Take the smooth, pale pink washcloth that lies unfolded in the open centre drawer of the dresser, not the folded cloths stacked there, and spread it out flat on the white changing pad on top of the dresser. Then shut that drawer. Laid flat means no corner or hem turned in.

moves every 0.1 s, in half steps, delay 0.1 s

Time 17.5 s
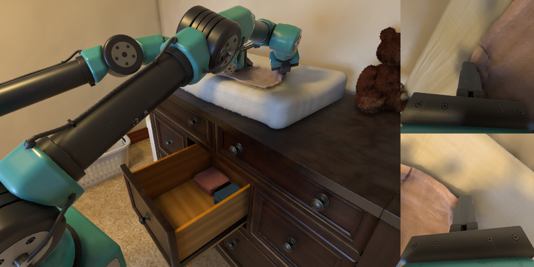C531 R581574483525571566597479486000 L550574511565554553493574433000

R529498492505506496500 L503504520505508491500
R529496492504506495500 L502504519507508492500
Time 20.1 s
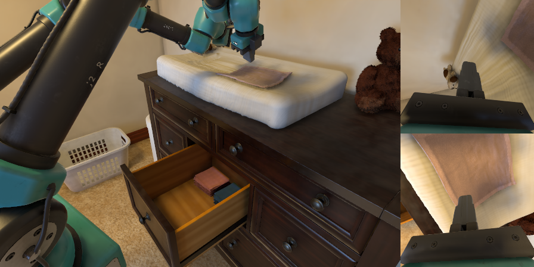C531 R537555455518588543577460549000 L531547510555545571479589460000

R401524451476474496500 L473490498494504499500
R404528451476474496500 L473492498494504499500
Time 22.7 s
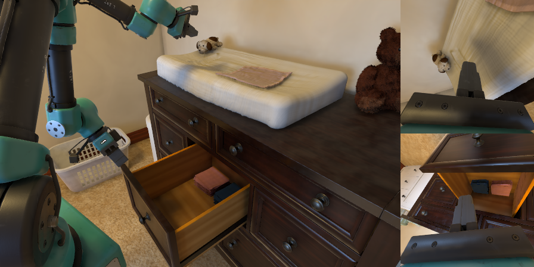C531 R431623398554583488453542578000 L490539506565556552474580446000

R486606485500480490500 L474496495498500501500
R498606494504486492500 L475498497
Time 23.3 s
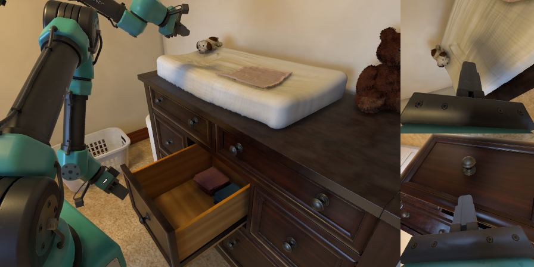C531 R430654396563577500446544571000 L484538505564557551474579444000

R503520500
R501506502501500502500
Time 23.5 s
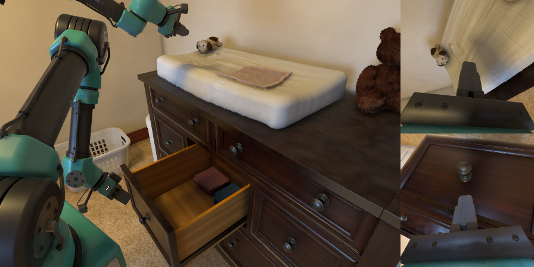C531 R430657396563577502445543572000 L483538505564557552474579444000

R500500500 L500500500
hold
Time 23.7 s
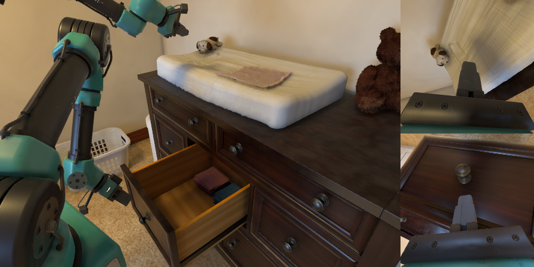C531 R430657396563578502445542572000 L483538505564557552474579444000

R501500502
R510500510502500499500
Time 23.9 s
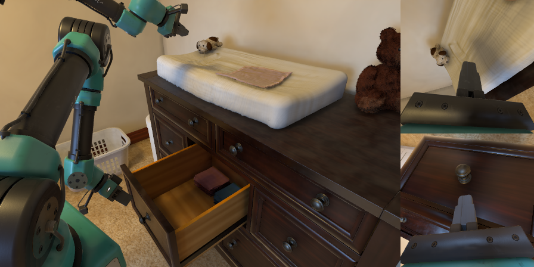C531 R430657396563578502445542572000 L483538505564557552474579444000

R518500519503498500500
R524502524504498499500
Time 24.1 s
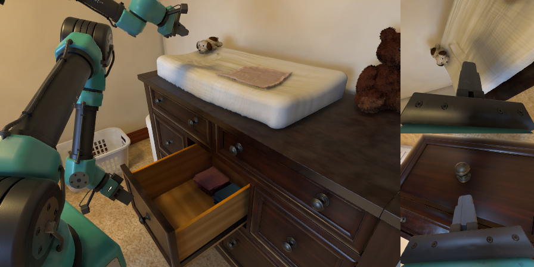C531 R432657397563577503445542572000 L483538505564557552474579444000

R531502527506498498500
R536502530505496496500
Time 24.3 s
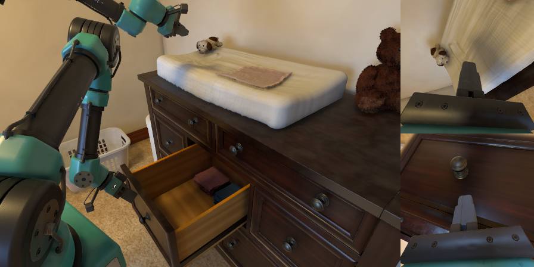C531 R434658400563577505445541573000 L483538505564557552474579444000

R549500538506496495500
R560498545508496497500
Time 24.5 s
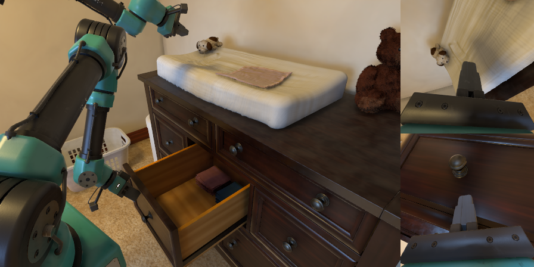C531 R438658403564576507444540572000 L483538505564557552474579444000

R570498547509498495500
R580498551511498491500
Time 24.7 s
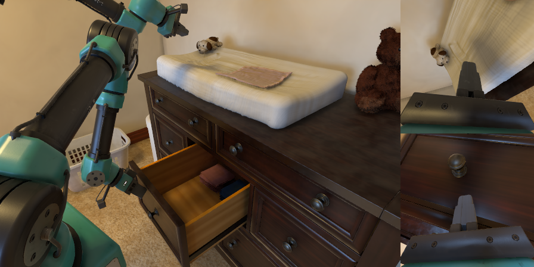C531 R444658408565575510444539573000 L483538505564557552474579444000

R589498552510496490500
R597496556513496490500
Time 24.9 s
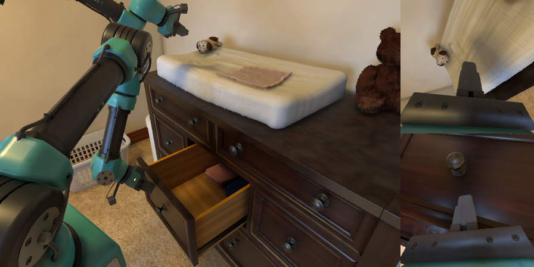C531 R450658412567573513444538573000 L483538505564557552474579444000

R604496559513498490500 L500500500
R606496562513498487500
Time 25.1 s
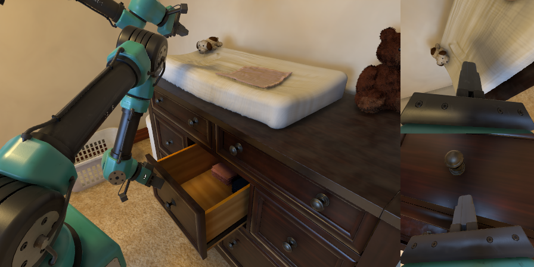C531 R461658420569570519443536574000 L483538505564557552474579444000

R605496563513498487500
R603496564513498490500
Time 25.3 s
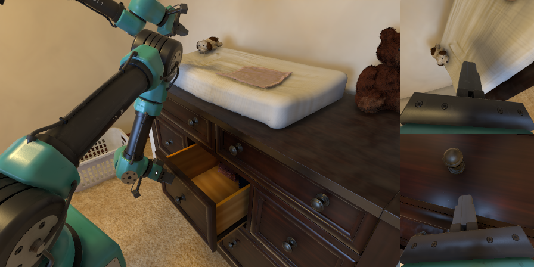C531 R470658426571567523443535574000 L483538505564557552474579444000

R600496564513500490500
R591498558513500490500
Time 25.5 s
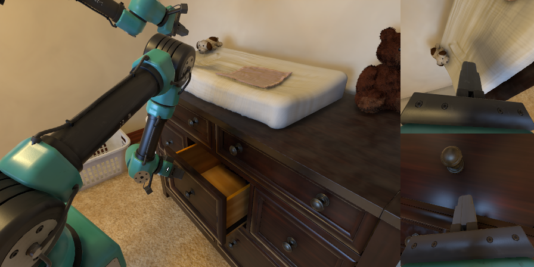C531 R479658433572564526443534575000 L483538505564557552474579444000

R583498552511500491500 L500502500
R576496545508500491500
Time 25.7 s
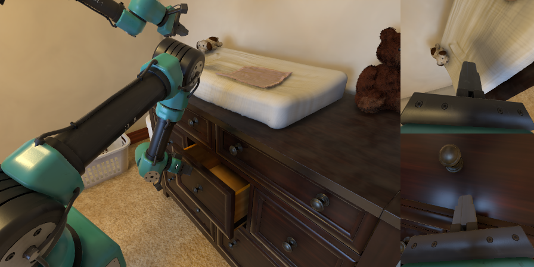C531 R485659437574561529443533575000 L483538505564557552474579444000

R569494540507500492500
R563494535
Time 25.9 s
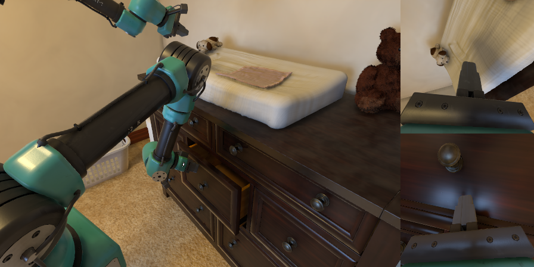C531 R492659442575558531443533575000 L483539505564557552474579444000

R555494528505502496500
R544494521
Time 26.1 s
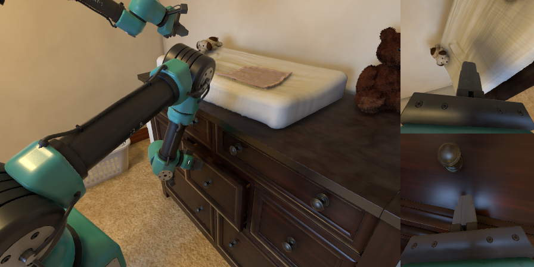C531 R496659445575558532443533575000 L483539505564557552474579444000

R538494516504504495500
R535492513
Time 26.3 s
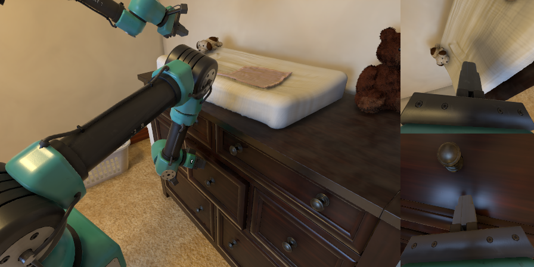C531 R498659446576557532443533575000 L483539505564557552474579444000

R533492510
R529492508503502498500
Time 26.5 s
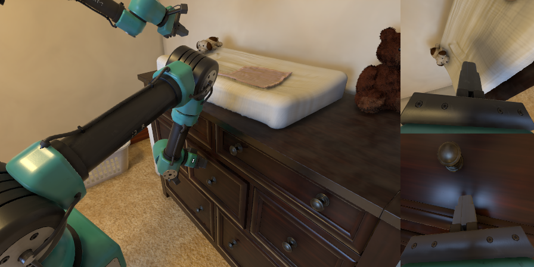C531 R499659447576556532443533575000 L483539505564557552474579444000

hold
hold
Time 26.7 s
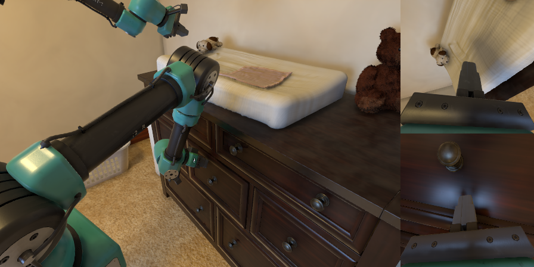C531 R500659447576556533443533575000 L483539505564557552474579444000

hold
R525492506
R528492506
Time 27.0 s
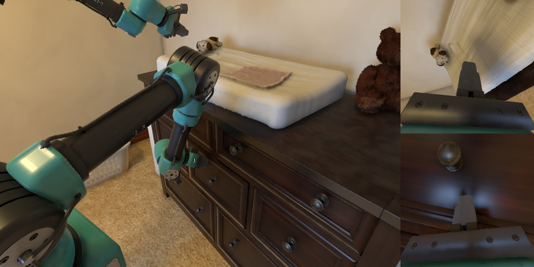C531 R500659447576556533443533575000 L483539505564557552474579444000

R528492506
hold
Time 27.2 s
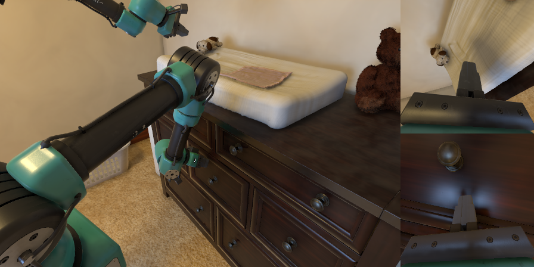C531 R500659448576556533443533575000 L483539505564557552474579444000

hold
hold
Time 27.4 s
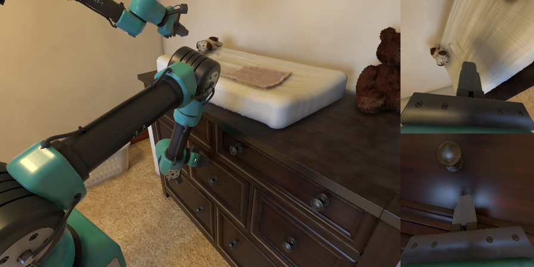C531 R501659448576556533442533575000 L483539505564557552474579444000

R510494497502504499540 L500500500500500500540
R499498488500502500540 L500500500500500500540
R477500477500500500540 L500498500500500500540
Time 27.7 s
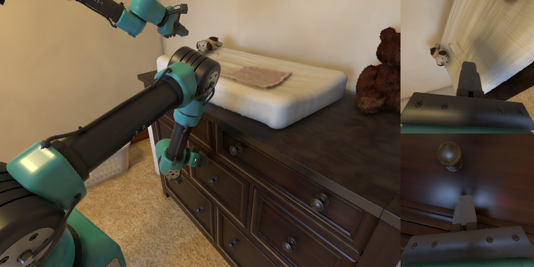C531 R501659448576556533443533575000 L483539505564557552474579444000

R454500470500500500540 L500500500500500500540
R439498464500500500540 L500500500500500500540
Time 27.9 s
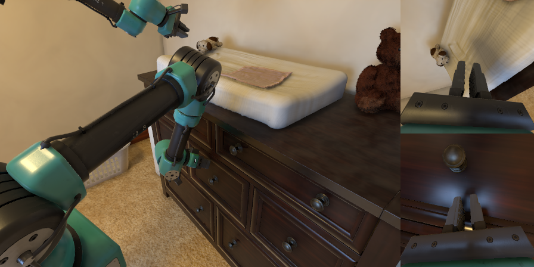C531 R499659445576556533443533575018 L483539505564557551474579444016

R437494458500500500540 L500500500500500500540
R440488458500500500540 L502500499500500500540
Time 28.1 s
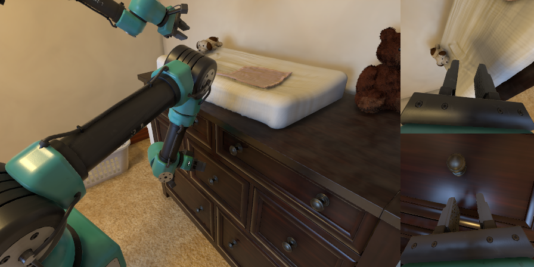C531 R493659441576556533443533575036 L483539505564557551474579444034

R450486465500502500540 L500500500500500500540
R466488476500502500540 L500500500500500500540
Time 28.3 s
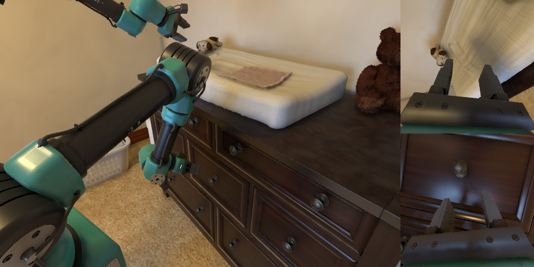C531 R485657436576556534442533575059 L483539505564557551474579444057

R479492483500500500500 L500500500500500500533
R490494490
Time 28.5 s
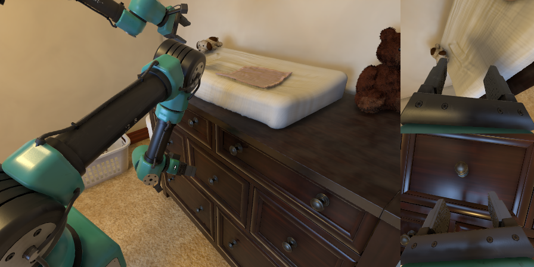C531 R481656433576556533443533575077 L483539505564557551474579444075

R498498497 L500500500
hold
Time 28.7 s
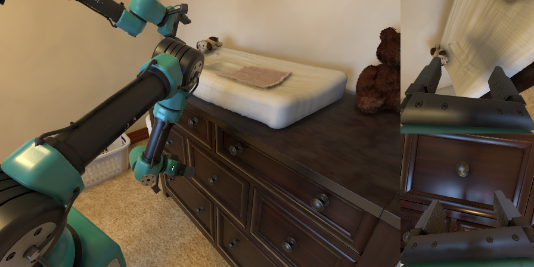C531 R481655433576556533443533575090 L483539505564557551474579444088

hold
hold
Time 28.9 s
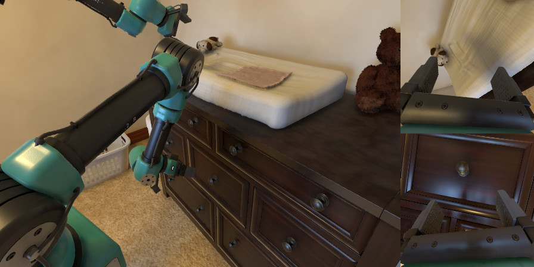C531 R481655433576556533443533575094 L483539505564557551474579444094

hold
hold
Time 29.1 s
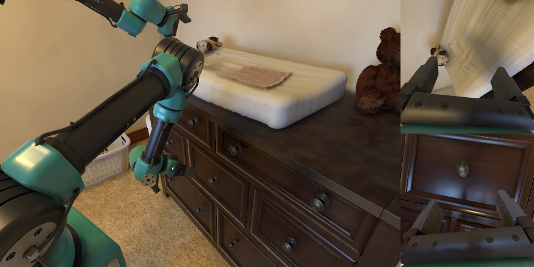C531 R481655433576556533443533575094 L483539505564557551474579444094

hold
hold
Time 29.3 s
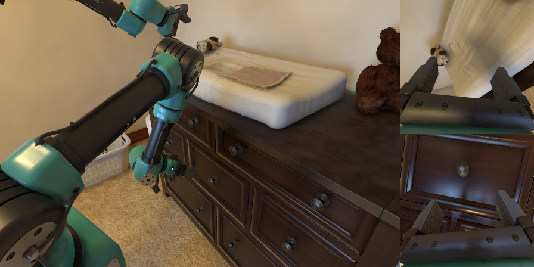C531 R481655433576556533443533575094 L483539505564557551474579444094

hold
hold
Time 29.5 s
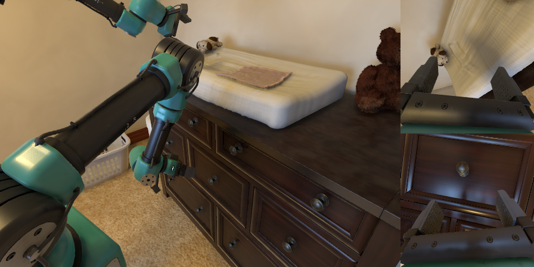C531 R481655433576556533443533575094 L483539505564557551474579444094

done
